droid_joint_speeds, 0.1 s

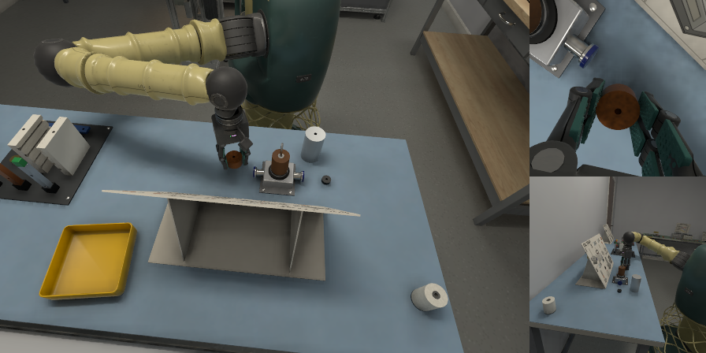R joints 123 76 73 131 -74 -97 57, 510 -348 915, -1 0 -100, -2 -100 0, 43. Torso joints 455. Base. Camera 969 -422 1504, -52 19 -83, 31 95 3

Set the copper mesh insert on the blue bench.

[-0.08, 0.05, -0.11, 0.06, -0.15, 0.12, -0.01, 0.70, 0.000, 0.000, 0.000, 0.00]
